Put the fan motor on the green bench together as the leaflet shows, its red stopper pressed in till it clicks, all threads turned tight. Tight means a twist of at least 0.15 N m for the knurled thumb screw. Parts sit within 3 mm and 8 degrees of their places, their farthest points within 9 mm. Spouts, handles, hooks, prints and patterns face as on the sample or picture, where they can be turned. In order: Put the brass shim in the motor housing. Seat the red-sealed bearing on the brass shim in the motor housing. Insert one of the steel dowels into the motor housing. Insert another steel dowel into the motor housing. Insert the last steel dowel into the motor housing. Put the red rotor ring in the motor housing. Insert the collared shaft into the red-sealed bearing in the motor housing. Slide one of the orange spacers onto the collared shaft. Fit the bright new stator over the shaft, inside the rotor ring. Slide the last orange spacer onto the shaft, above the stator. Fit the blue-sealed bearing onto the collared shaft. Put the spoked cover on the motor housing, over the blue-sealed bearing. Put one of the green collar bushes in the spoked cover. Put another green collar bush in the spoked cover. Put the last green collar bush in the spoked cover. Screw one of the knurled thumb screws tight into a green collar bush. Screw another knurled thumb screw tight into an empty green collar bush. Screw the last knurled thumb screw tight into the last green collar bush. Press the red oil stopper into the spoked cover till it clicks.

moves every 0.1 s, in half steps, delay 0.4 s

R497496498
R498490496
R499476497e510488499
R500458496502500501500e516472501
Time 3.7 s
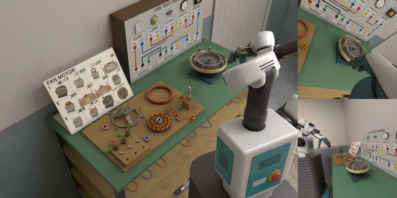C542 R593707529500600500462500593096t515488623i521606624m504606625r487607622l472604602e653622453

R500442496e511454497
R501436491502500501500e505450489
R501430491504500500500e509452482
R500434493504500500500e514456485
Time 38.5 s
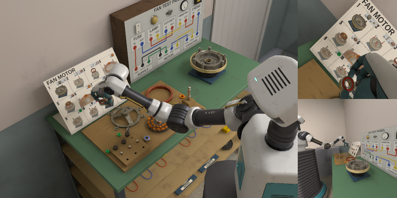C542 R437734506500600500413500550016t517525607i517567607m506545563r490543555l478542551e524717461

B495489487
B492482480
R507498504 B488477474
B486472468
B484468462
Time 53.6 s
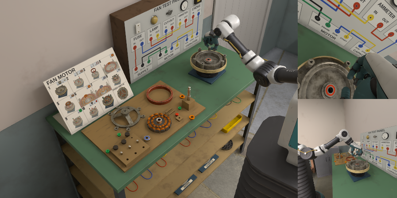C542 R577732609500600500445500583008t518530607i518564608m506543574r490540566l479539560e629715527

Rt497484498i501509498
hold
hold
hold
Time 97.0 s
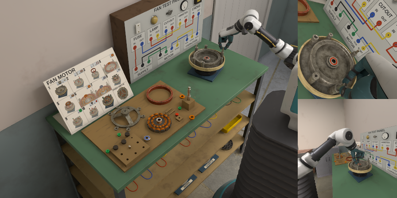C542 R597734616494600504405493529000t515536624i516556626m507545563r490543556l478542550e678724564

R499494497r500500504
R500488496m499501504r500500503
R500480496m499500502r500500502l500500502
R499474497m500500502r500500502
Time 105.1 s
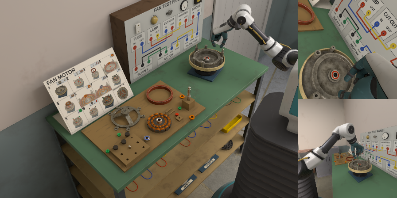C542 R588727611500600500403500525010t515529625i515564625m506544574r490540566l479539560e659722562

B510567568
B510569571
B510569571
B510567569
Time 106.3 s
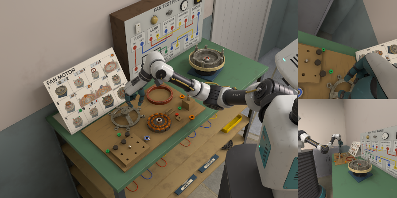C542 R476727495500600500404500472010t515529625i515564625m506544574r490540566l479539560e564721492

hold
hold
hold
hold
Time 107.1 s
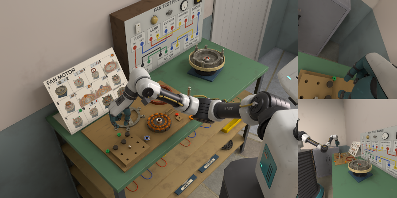C542 R462727465500600500408500461010t515529625i515564625m506544574r490540566l479539560e551721475

R520580498500500504500
R522592495500500504500
R520588494499500506500
R515568495
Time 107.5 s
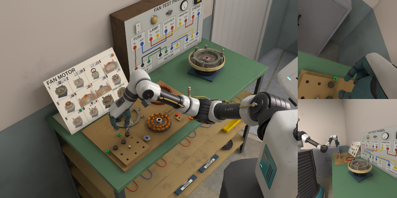C542 R463729464500600500408500461010t515529625i515564625m506544574r490540566l479539560e553722475

R511542497
R507518497499500502500
hold
hold
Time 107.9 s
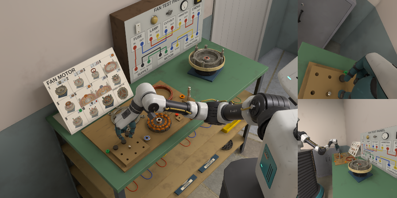C542 R466748464497600499408496461010t515529625i515564625m506544574r490540566l479539560e564727476

R501496498
hold
R501502498
R502514501
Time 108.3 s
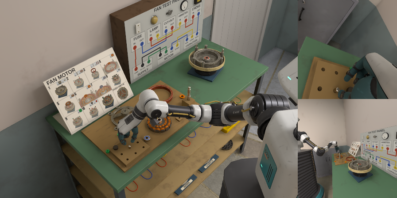C542 R468754464495600498408495461010t515529625i515564625m506544574r490540566l479539560e568729476

R503524502
R503530502
R503528499
R501524498
R501514498
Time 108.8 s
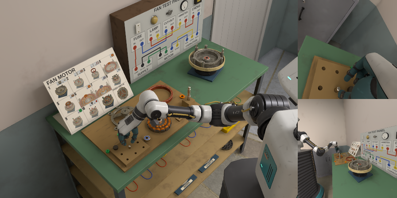C542 R468756464495600498408495461010t515529625i515564625m506544574r490540566l479539560e568729476

R501506498
hold
Rt500506499i501496500
Rt500506500
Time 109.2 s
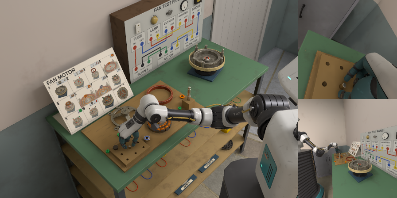C542 R468762465495600498408495461010t515529625i515564625m506544574r490540566l479539560e569731474

Ri500496500
Rt500505500i500496500
Rt500506499i500496500
Rt500506499i501495500
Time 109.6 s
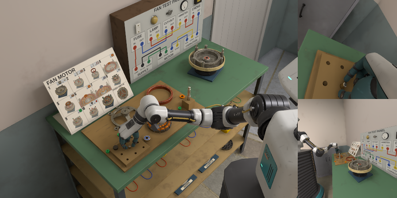C542 R468762465495600498408495461007t515531624i516562625m506544574r490540566l479539560e570732474

Rt500504500i500498500
Rt501505498i501495498l500500499
Rt501510496i502490496m500500497r500500497l500500498
Rt501514494i502486494l501500497
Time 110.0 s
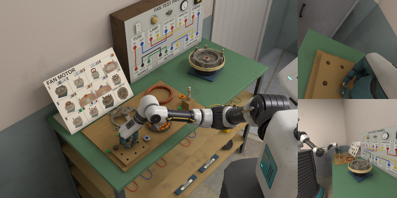C542 R468762465495600498408495461000t515536625i516558626m506544574r490540566l479539560e570732474

Ri502487495m500500497r500500497
Rt501509497i501492497m500500497r500500497l501501497
Rt501505499i501496499m500500497r500500497
Rm500500497r500500497l500500498
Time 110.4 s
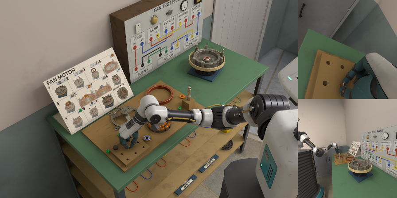C542 R468762465495600498408495461000t515537624i516557625m506544573r490540565l479539559e570732474

Rm500500497r500501498l500500498
R501496498t501508498i501492497m500500497r500501498
R501488498t502509497i501490497m500500497r500501498l500501498
R501476498t502508498i501492498m500500497r500501498
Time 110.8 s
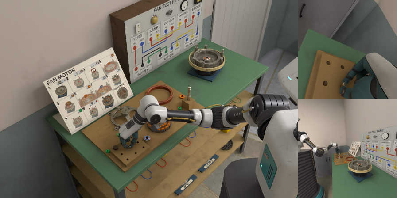C542 R468762465495600498408495461000t515537624i516557625m506544569r490540561l479540555e570732474

R501460498t501505498i501495498m500501498l500501499
R500446500r499501499
R493432512500504500500t501506498m500500501
R483422525500510500500r500501500
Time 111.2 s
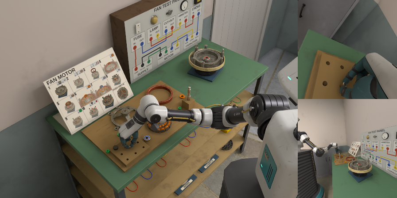C542 R468761465495600498408495461000t515537624i516557625m506544565r490541558l479540553e570732474

R475414536500516500500
R472414542500518500500
R474422538500516500500
R477430533500514500500
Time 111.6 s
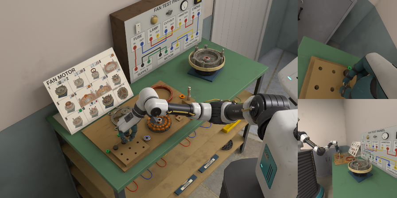C542 R467750466495600498407495462000t515537624i516557625m506545564r490542557l478541552e568728478

R486450522500510500500
R492468514502506501500
R497484505
hold
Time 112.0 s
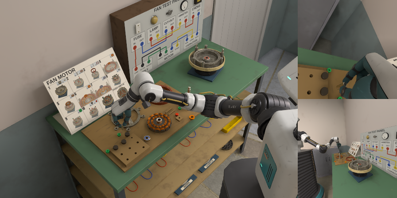C542 R462736474495600499404495472000t515537624i516557625m506544565r490542557l478541552e560721481

hold
hold
B500498497
B500494489
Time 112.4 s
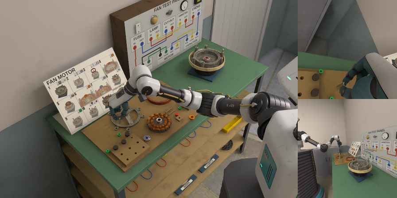C542 R459729478495600499403495477000t515537624i516557625m506544565r490542557l478541552e556718480

B501487476
B501480464
B501474452
R503498502 B501469442
B501465434
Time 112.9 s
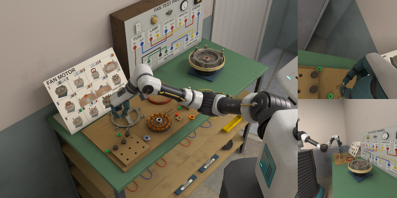C542 R461729481495600500402495479000t515537624i516557625m506544565r490542557l478541552e557718482

B501461429
B500459424
B500459423
B500458421
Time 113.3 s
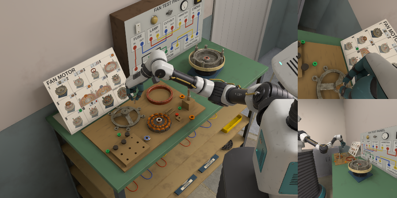C542 R478729513495600500400495494000t515537624i516557625m506544565r490542557l478541552e571718497

B501460425
B501462429
B500466436
B500470443
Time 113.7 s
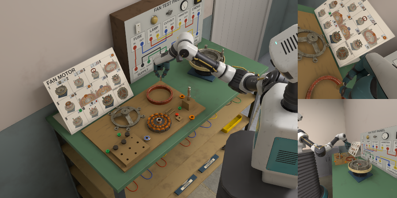C542 R511729554495600501402495517000t515537624i516557625m506544565r490542557l478541552e598718517

B501475454
B501482466
B501488478
B500495490
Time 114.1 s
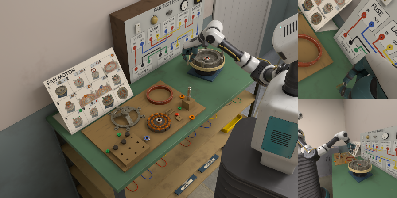C542 R544729581495600502406495534000t515537624i516557625m506544565r490542557l478541552e627718530

hold
hold
hold
hold
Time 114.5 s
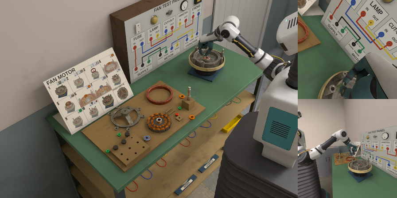C542 R567729594495600503411495544000t515537624i516557625m506544565r490542557l478541552e642718535

hold
hold
hold
hold
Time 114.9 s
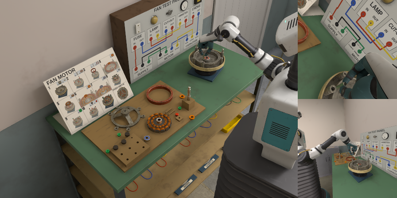C542 R567729594496600503411495545000t515537624i516557625m506544565r490542557l478541552e643718534

R497502493
R495510492
R495514492499500502500
R497514493
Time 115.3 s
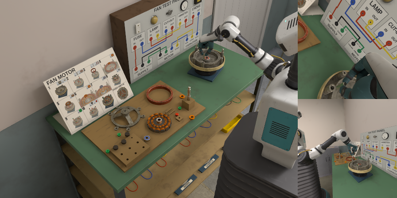C542 R567729594496600503411495545000t515537624i516557625m506544565r490542557l478541552e643718535

R499510494
R500508496
R500506496
R500506496
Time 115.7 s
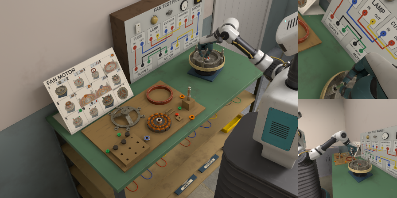C542 R566731594495600503411495545000t515537624i516557625m506544565r490542557l478541552e643719534

R502504497
R502506497t502506498i501494498
Rt502507498i501492498
Rt502508498i501490497m500500499r500500499l500501499
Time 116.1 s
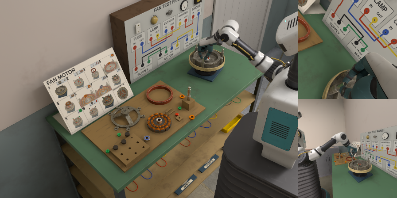C542 R566734593495600502411494545000t515537624i516557625m506544565r490542557l478541552e644720533

Rt502509497i502489496m500500498
Rt502511497i502487496r499501499
Rt502512496i502486495
R499502497t503518493i503481492
R499498497t503520492i504479490
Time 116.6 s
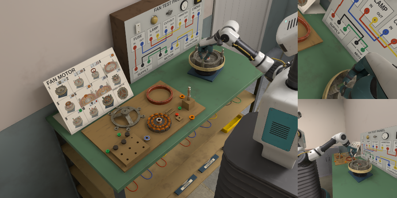C542 R566735593494600503411494545000t516538624i516557625m506544564r490542557l478541552e644720533

R500496496t502510497i502489496
Rt500499500i500501500
Rt500498500i499503500
Rt500496500i499504500
Rt500496500i499503500
Rt500497500
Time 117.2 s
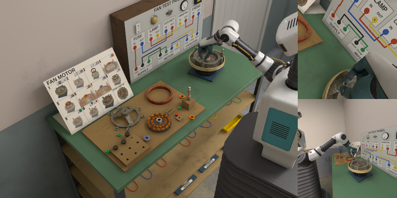C542 R566734593495600502411494545000t516538624i516556625m507544563r489543556l478542551e644720533

Rt500498500i500502500m500500503r500498503l501498502
Rt500498500m500499504r500499503l500499502
R499490497m500499508r500498507l501498505
R499482497l500500504
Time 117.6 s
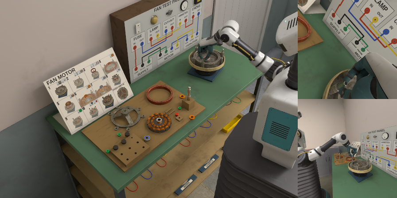C542 R566735593495600502411494545003t515534624i516561625m507544563r489543556l478542551e644720533

R499476497r500500504l500499503
R499474497m500500502r500500502l500500502
R499478497t500504500i500496500m500500503r500500502l501499503
R498482499498500496500
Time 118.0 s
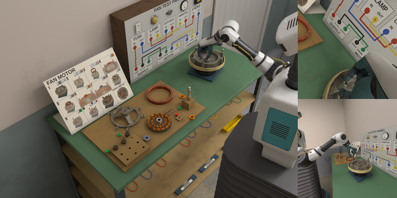C542 R566734593495600502411494545006t515532624i516563625m507543568r490541560l478540554e644720533

R498488499497500493500i500496500
R497490501498500492500t500503500i501496500
R497492498499500494500t500503500i501496500
R498494499i501496500
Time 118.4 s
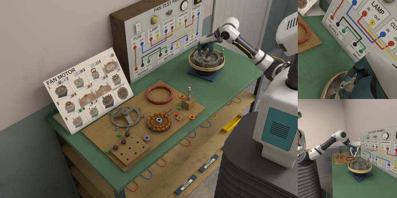C542 R566730593495600502411494545005t515532624i516562625m507543573r490541565l478539558e643719534

R501496498499500497500t500503500i500496500
Rt500503500i500496500
R500496496500500500500t499503501i500496500
Rt499503501
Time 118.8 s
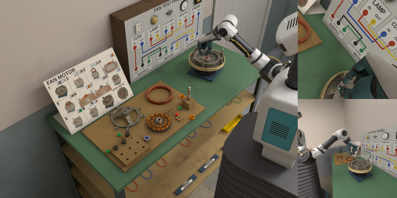C542 R566729593499600500411499545000t515537624i516557625m507543574r490541566l479539559e638719535

Rt500501499
R499496497t501508497i502491497m500500499r500500499l500500499
Rt501509497m500500497r500500497l501500497
R499498497t501505498i501494498
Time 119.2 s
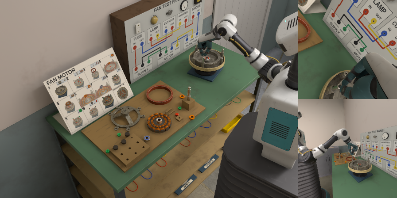C542 R566729594500600500411500545000t515539624i516553626m507543574r490541566l479539559e637719535

R499502494m500500497r500500497l501500497
R499508494t500505498i500495498m500500497r500500497l500501498
R499510494t500505499r500501498
R500510496i501496499
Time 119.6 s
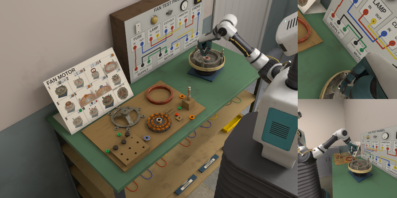C542 R566729593500600500411500545000t515540624i517551626m507543573r490541565l479539558e637719535

R501506498
Rt501508497i502492497
R500502500t502516493i503483493m500501499r500500499
R498504499t503523490i504477489m500501498r500501498l500501498
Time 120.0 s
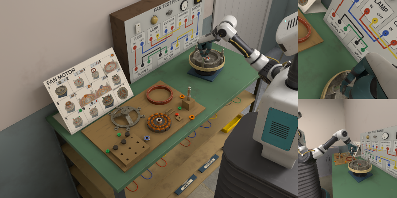C542 R566731593500600500411500545000t515540624i517551625m507543569r490541561l479540555e637720534

R500508500t503523490m500500497r500501497
R501512498m500500497l500501498
R501518498m500500497r500501497l500501498
R502522497
